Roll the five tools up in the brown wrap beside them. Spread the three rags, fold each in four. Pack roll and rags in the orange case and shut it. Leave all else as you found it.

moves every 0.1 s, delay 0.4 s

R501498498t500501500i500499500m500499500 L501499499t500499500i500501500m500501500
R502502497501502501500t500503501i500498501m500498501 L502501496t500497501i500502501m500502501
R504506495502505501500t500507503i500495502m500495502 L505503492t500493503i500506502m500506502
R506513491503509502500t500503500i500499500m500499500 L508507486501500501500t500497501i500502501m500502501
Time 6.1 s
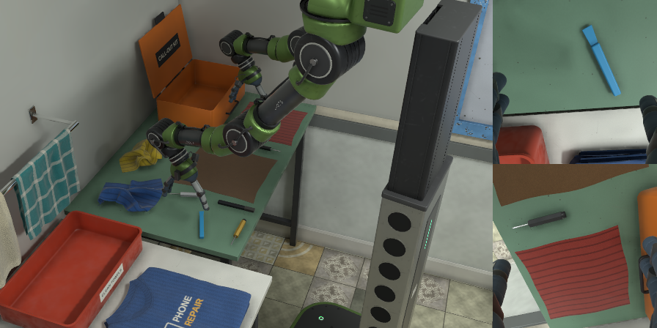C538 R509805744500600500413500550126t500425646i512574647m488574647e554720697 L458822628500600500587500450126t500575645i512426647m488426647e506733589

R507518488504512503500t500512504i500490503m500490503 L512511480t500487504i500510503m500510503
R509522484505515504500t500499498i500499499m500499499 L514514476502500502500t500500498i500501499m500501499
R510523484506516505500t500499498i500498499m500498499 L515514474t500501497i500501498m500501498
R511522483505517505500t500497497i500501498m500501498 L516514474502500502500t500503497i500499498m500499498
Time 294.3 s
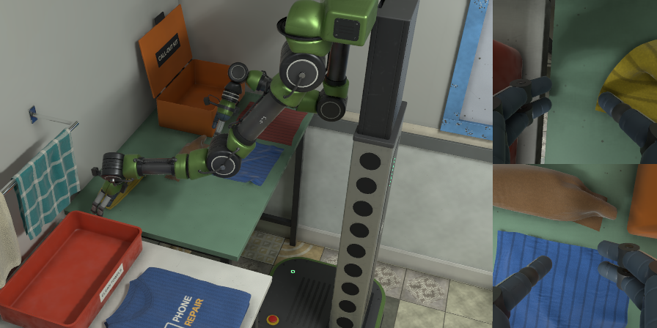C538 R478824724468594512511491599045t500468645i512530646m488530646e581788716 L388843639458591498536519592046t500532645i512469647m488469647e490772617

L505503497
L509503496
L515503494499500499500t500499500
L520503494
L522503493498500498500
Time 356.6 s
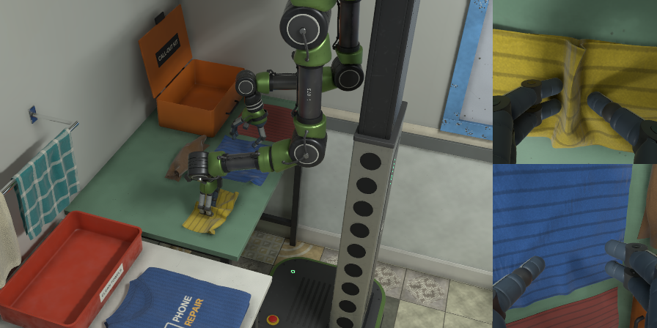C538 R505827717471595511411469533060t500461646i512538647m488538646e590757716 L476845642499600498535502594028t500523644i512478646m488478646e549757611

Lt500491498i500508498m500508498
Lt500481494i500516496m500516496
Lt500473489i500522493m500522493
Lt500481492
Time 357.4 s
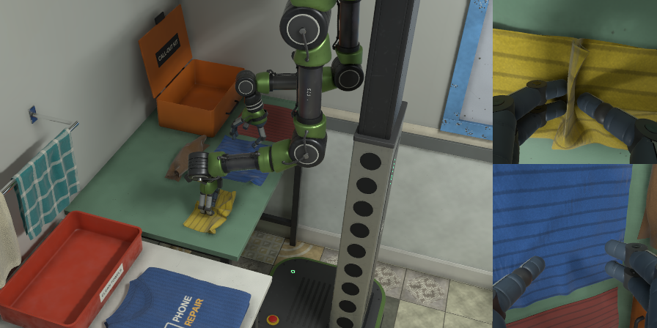C538 R505827717471595511411469533060t500461646i512538647m488538646e591757716 L476845642500600498535502594001t500507638i512489642m488488642e549757611

Lt500488495i500511496m500511496
Lt500485493i500513495m500514495
Lt500485492i500513494m500515494
Lt500485492i500514494
Lm500514494
hold
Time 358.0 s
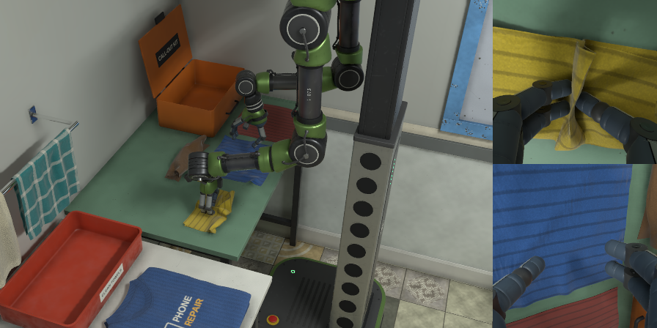C538 R505827717471595511411469533060t500461646i512538647m488538646e591757716 L476845642500600498535502594001t500508641i512490644m488489644e549757611

Lt500485492
hold
hold
hold
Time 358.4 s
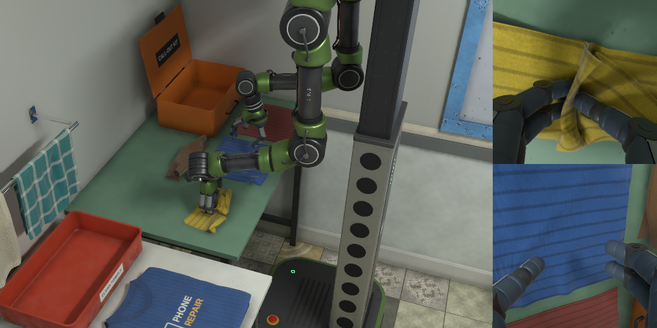C538 R505827717471595511411469533060t500461646i512538647m488538646e591757716 L476845642500600498535502594000t500507641i512490644m488491644e549757611

L501496500
L501491499
L500484499
L500478499499500500500
L500475499
L500474499498500501500
L499474499
L499475498498500501500
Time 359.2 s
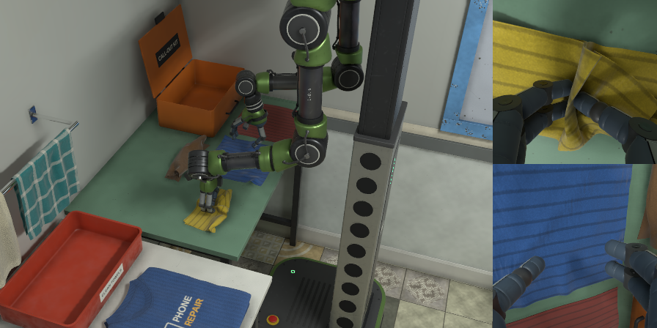C538 R505827717471595511411469533060t500461646i512538647m488538646e591757716 L476842642500600498535502594000t500507641i512490644m488491644e551757611

L498475497
L498476496498500501500
L497475495497500501500
L496476495
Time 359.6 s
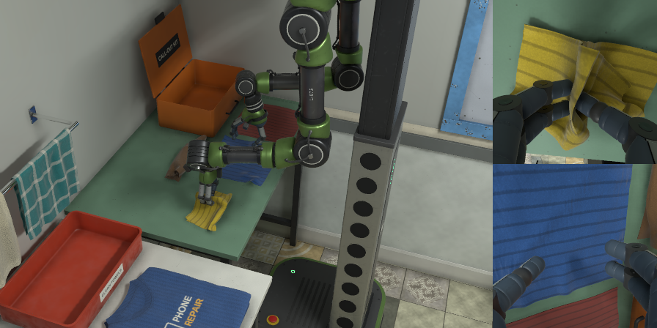C538 R505827717471595511411469533060t500461646i512538647m488538646e590757716 L476833642499600496535504593000t500507641i512490644m488491644e553757610

L496475495497500501500
L496476495497500501500
L497479495
L498484496498500500500
